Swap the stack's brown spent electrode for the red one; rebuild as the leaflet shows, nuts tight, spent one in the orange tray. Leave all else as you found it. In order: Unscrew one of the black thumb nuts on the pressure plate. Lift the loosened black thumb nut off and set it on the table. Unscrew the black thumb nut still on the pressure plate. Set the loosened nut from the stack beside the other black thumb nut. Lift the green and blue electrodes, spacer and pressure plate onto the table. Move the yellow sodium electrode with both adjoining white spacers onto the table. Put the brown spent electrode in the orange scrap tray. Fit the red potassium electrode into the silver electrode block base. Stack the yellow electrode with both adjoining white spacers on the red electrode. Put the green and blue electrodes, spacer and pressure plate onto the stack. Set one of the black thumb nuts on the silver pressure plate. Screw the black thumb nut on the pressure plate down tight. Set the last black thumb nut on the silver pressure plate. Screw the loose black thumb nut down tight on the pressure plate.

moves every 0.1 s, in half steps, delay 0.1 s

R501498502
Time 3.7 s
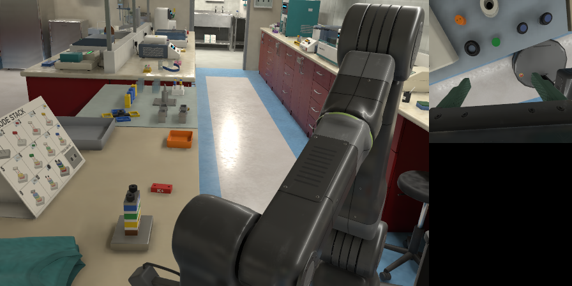C521 R504620338500600500522500597110e560517396

B501498500
B502492500
B505484500
B507475500
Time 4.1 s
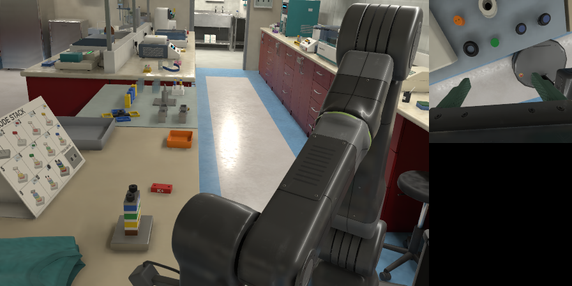C521 R504620341500600500522500597110e560517399

B510467500
B512460499
R499500503 B513454499
B515449500
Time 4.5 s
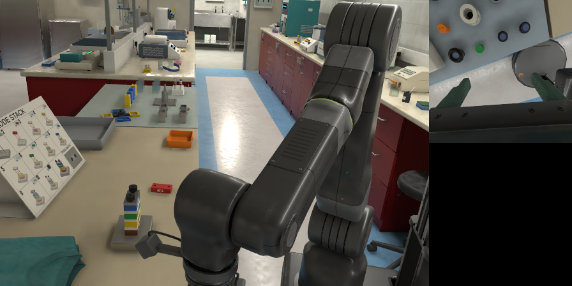C521 R502620359500600500522500597110e559517417

B517444500
B518439499
B518436499
B519434500
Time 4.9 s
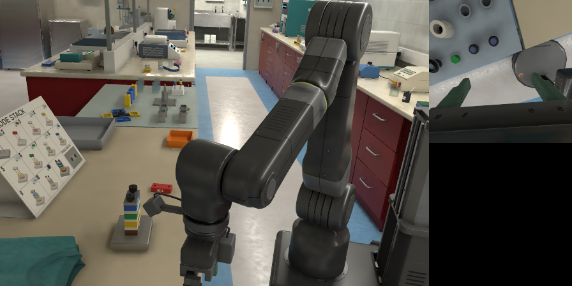C521 R500620386500600500523500597110e557517444

B520432500
B520432499
B520433499
B519436500
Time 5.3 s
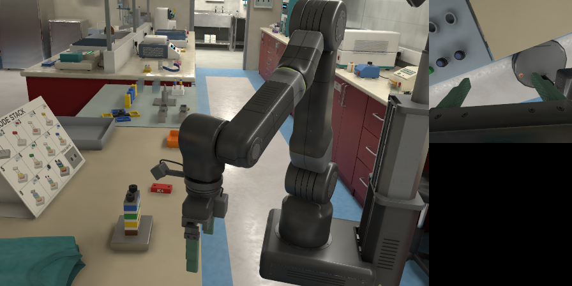C521 R499620417500600500523500597110e555517475

B518439500
B517442499
B516446499
B514452500
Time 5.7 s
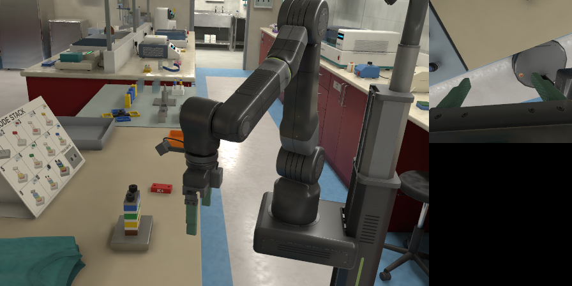C521 R497620444500600500523500597110e554517501

B512459500
B510466500
B508473500
B505481500
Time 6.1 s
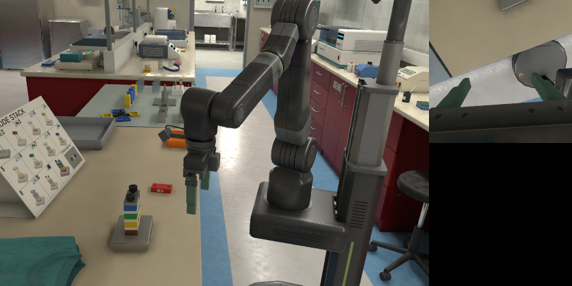C521 R496620460500600500523500597110e553517517

B503489500
hold
hold
hold
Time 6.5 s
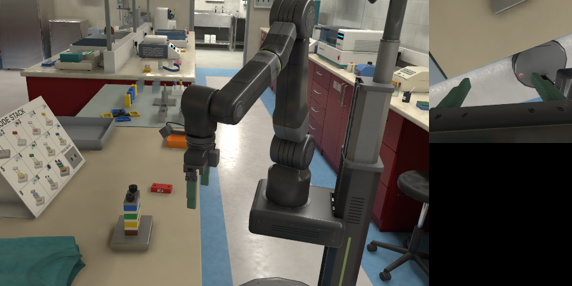C521 R496620462500600500523500597110e553517520

hold
hold
R474470515500494500460
R447442529498488501460
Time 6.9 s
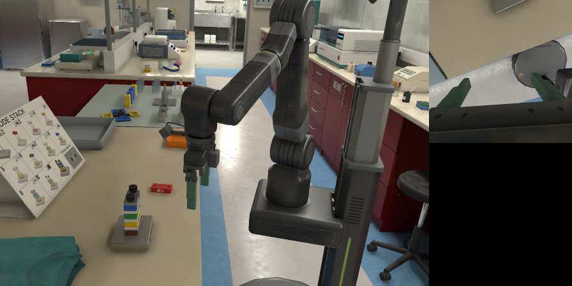C521 R494618463500600500521500598110e553517521

R429424538497486499460
R422420541499484498460
R414420543501482497460
R412424543502482495471
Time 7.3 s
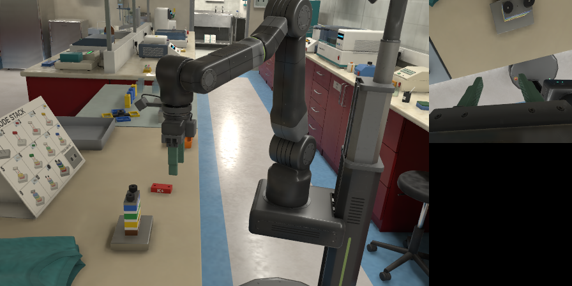C521 R477601472501600499509501600043e548517524

R413430545501482491500
R415440544501482491500
R429454538501486491500
R451468529501490493500
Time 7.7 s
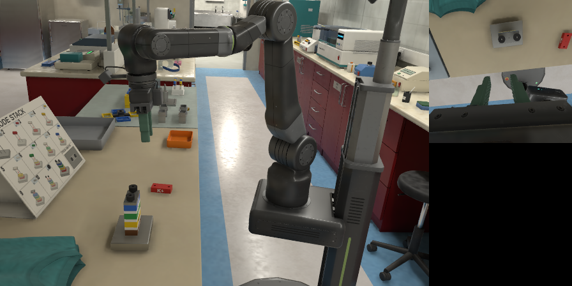C521 R459588480509600500496500600035e537520522

R476482516501494497500
R494494507
hold
hold
